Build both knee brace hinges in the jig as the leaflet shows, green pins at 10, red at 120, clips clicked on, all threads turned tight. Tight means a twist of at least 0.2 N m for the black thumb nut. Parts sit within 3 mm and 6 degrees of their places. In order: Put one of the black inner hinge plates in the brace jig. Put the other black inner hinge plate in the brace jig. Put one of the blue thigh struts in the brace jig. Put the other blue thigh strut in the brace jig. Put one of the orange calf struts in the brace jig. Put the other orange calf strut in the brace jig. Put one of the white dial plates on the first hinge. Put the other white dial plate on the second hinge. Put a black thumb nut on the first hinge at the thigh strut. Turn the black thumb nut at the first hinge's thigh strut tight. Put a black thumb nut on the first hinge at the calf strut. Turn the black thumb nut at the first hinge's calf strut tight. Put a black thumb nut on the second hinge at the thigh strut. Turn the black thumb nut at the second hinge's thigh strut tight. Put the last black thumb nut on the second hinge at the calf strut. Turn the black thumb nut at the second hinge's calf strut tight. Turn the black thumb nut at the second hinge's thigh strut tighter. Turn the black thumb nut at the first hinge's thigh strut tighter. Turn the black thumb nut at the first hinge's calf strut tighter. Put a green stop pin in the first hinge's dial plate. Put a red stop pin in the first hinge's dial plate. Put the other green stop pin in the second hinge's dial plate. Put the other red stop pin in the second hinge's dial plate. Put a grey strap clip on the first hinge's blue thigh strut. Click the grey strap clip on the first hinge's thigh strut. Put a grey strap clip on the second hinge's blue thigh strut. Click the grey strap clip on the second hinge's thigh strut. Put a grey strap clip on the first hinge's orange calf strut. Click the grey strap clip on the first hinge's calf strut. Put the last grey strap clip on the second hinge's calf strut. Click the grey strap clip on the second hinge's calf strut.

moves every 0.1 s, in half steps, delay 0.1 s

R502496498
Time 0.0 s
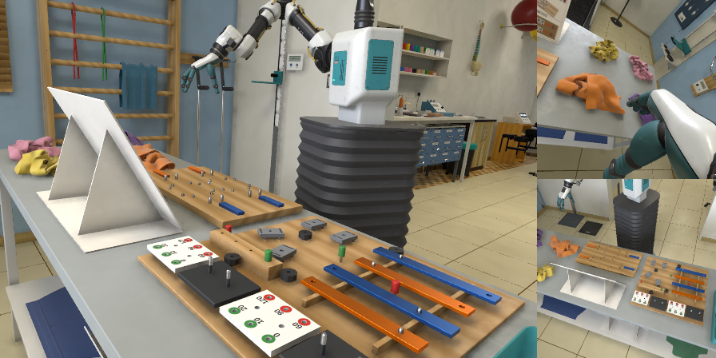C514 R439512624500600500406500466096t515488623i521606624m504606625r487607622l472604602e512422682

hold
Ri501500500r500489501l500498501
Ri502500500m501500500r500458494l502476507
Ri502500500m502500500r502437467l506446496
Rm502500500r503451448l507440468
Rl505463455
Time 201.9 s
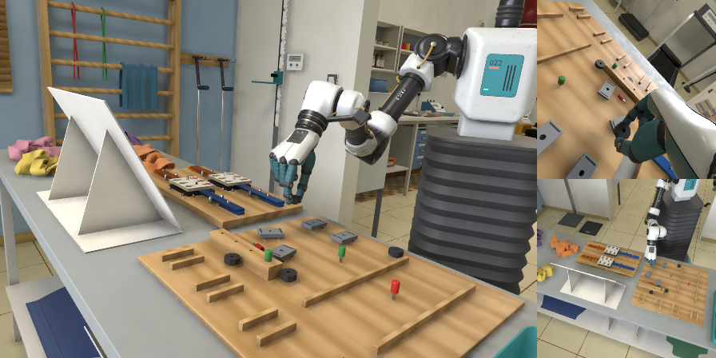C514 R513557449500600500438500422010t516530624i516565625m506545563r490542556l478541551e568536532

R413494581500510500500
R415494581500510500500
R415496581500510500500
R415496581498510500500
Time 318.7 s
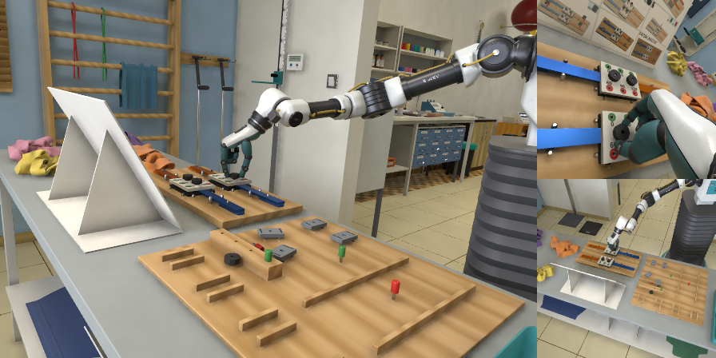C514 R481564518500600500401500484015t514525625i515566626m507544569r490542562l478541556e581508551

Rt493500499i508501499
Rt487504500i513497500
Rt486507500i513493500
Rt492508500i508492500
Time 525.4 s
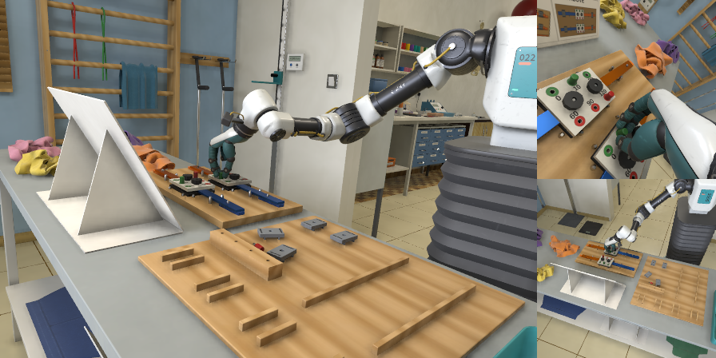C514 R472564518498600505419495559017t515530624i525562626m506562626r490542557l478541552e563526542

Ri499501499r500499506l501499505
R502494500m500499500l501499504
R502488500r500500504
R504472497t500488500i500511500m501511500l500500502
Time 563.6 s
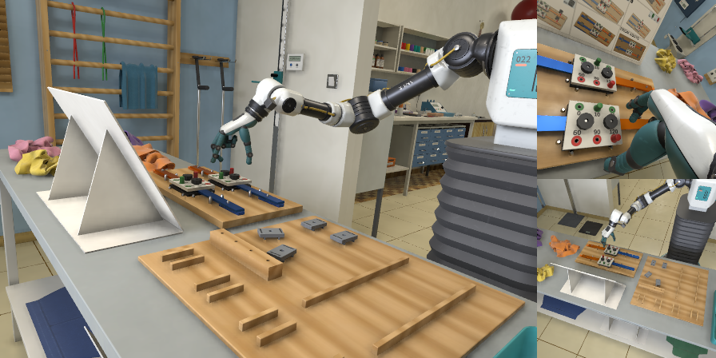C514 R478557532499600499401499484086t518495625i521603625m506589626r490540566l478539559e577521567

Rm500511499
hold
hold
R510490478t500512501i500488501m500488500
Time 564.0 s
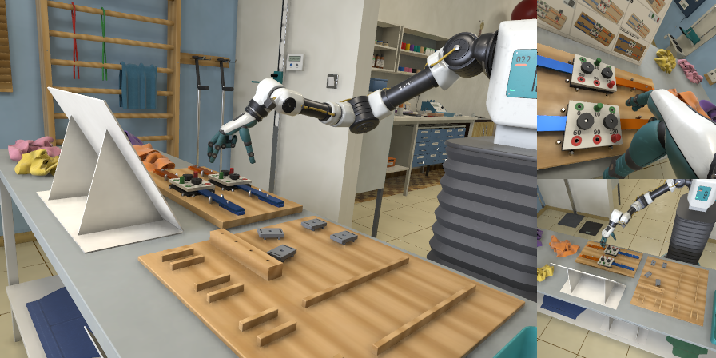C514 R478557532499600499401499484096t515487623i524606624m506606625r490540566l478539559e577521567

R518486454
R527488424t500515501i500488500m500488500
R531494405502498500500t500512500i500490500m500488500
R533496392t500505500i500499500m500498500l501500500
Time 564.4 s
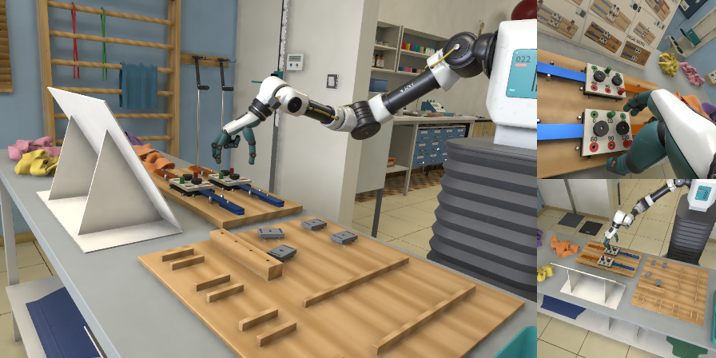C514 R482555519499600499401499484070t515504624i524589626m506590625r490540566l478539559e577527558

R535496392t500508500i500497500m500496500r500500498l501500498
R535496392t500501500i500501500m500499500r500501500l501500500
R536498394t500505500i500497500m500496500r500500499l500500499
R536498394t499500500i500496500r500500501l500500501
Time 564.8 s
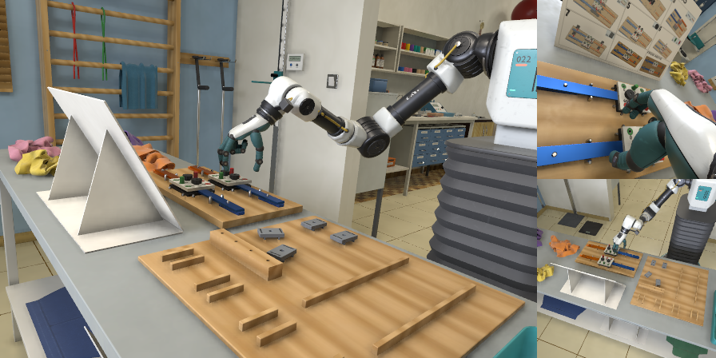C514 R488555500500600500401500483063t515509624i524588626m506587625r490540565l479539559e579535542

R536498394t500503500i500499500
R535496392t500499500i500498500
R535496392500498500500
R535496392
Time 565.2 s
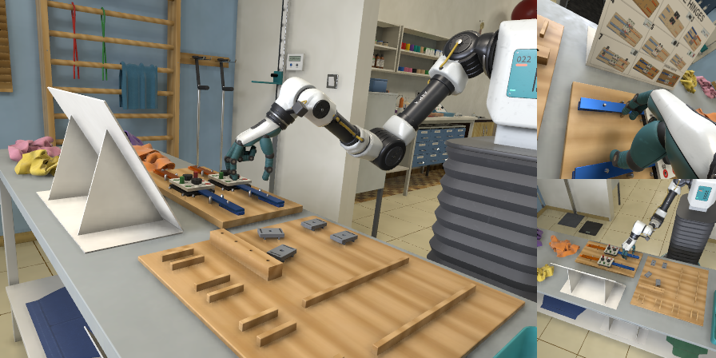C514 R494555479500600500401500483059t515511624i524585626m506585625r490540566l479539559e583540520

R536496394
R537496392
R536496394502500500500
R536498394
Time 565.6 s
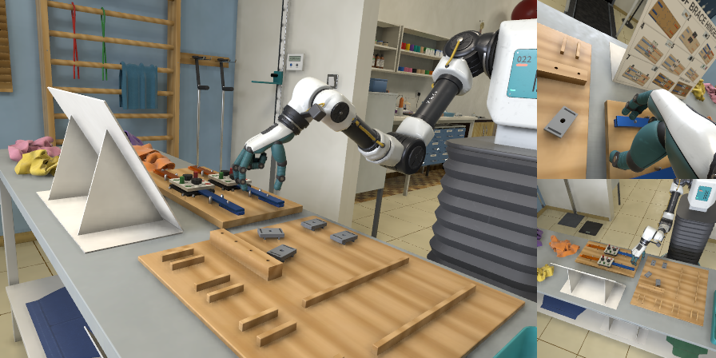C514 R501555458500600500402500482060t515510624i524584626m506585625r490540566l479539559e589539500

R533500401500498500500
R527512426
R518526454
R509538480
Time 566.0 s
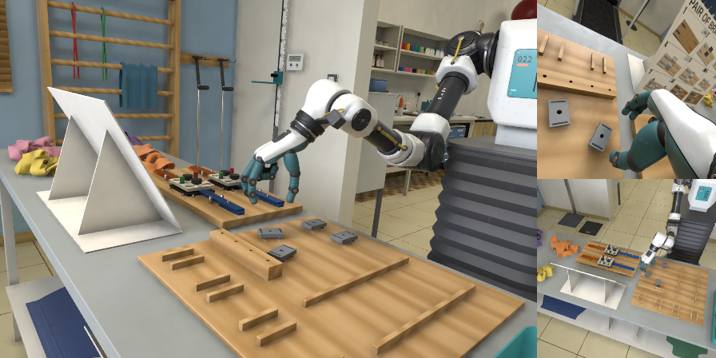C514 R506557440500600501402500481060t515510624i524584626m506585625r490540566l479539559e594534485

R503538493
R502522500
hold
hold
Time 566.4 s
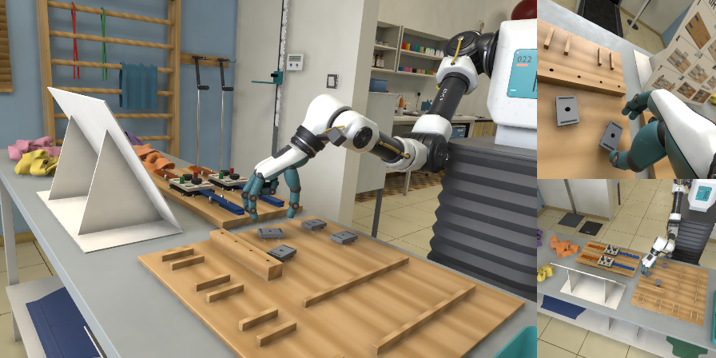C514 R507564439500600500402500481060t515510624i524584626m506585625r490540566l479539559e596535485

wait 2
R502498502
R502500502
R502512502
R500526500
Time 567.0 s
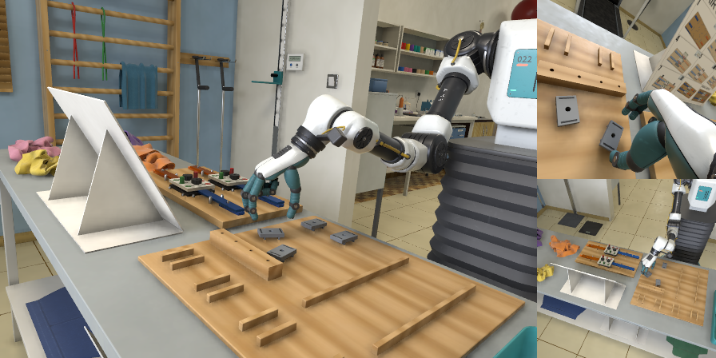C514 R507564439500600500402500481060t515510624i524584626m506585625r490540566l479539559e596535485

R500534500
R502532500
R504526499
R504520501
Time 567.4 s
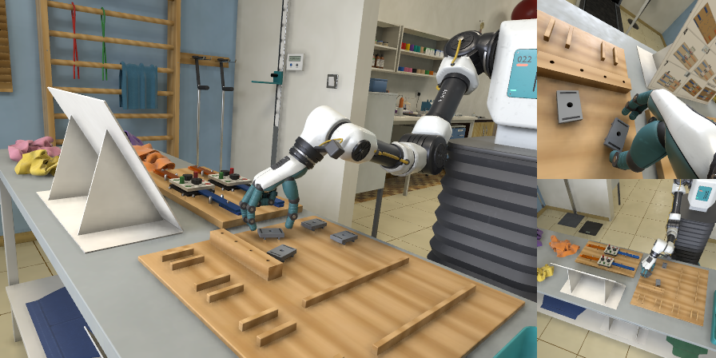C514 R506570439500600500402500481060t515510624i524584626m506585625r490540566l479539559e596536486

R502508500
hold
R502496500
Rt500505500i500496500m500495500
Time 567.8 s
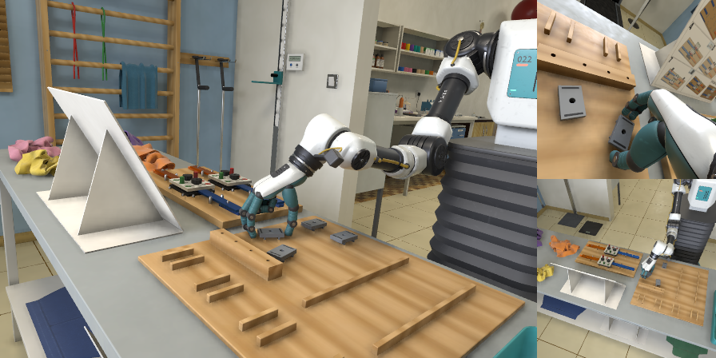C514 R506573439500600500402500481060t515510624i524584626m506585625r490540566l479539559e597537487

hold
Ri500495500m500495500
Rt500504500i500495500m500495500
Rt500504500i500495500m500495500
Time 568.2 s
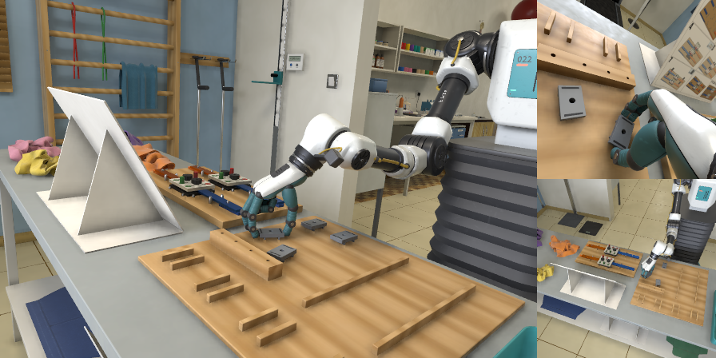C514 R506573439500600500402500481050t515514624i524579626m506579625r490540566l479539559e597537487

Rt500499500i500494500m500495500
Rt500503500i500498500m500499500
Rt501510499i499497499m500498499r500500498l500500498
Rt501517498i499496499m500496499r500500497
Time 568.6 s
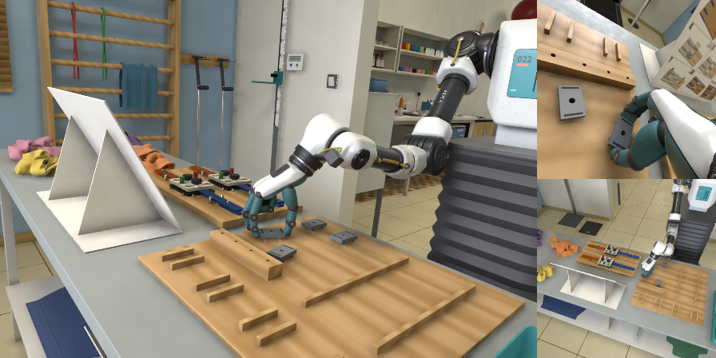C514 R506573439500600500402500481048t515514625i524576626m506576626r490540566l479539559e597537487

Ri499494499m500494498l501500497
Rt501515498i500491499m500492498r500500497
Rr500500497l501500498
Rr500500497l500500498
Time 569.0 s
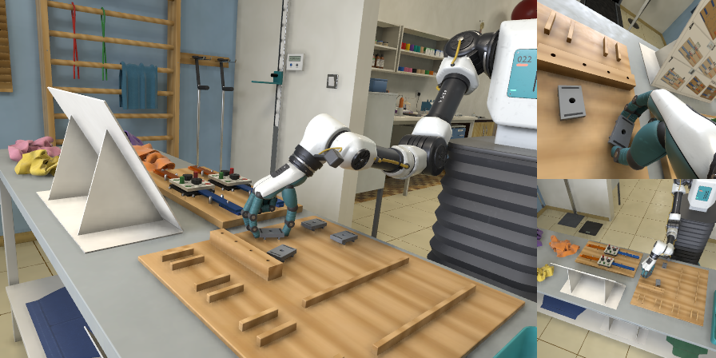C514 R506573439500600500402500481045t515516625i524576625m506577625r491540562l479540556e597537487

R502490500i499492499r500500497l500500498
R502480500
R502454500r500501497l500501498
R504434499
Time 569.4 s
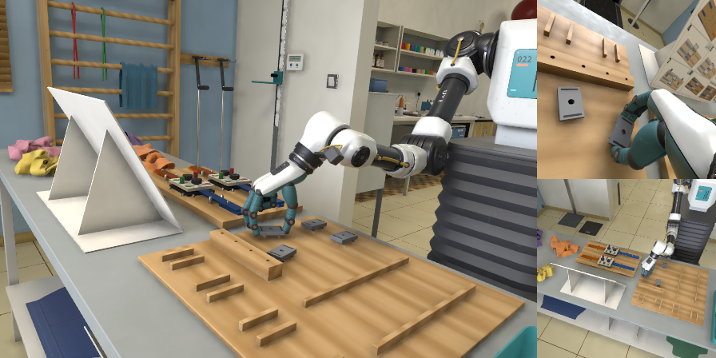C514 R506571439500600500402500481045t515516625i524576626m506576625r491540559l479540554e597537486

R502444500
R502474500r499501499l500501499
hold
hold
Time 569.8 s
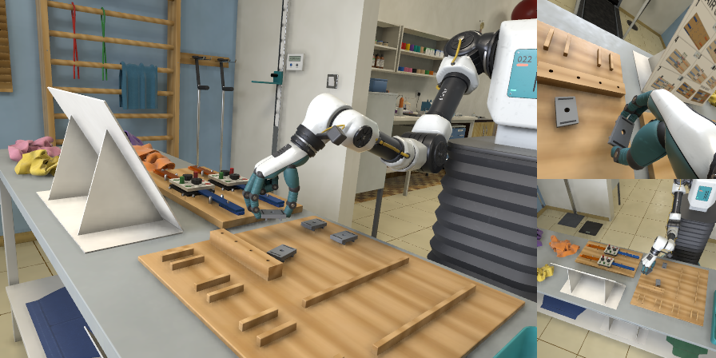C514 R506563439500600500402500481045t515516625i524576626m506576625r490541557l478541552e596535485

Rr500502499l500501499
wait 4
R489484516500494500500
R472474538500484500500
R450476562500472502500
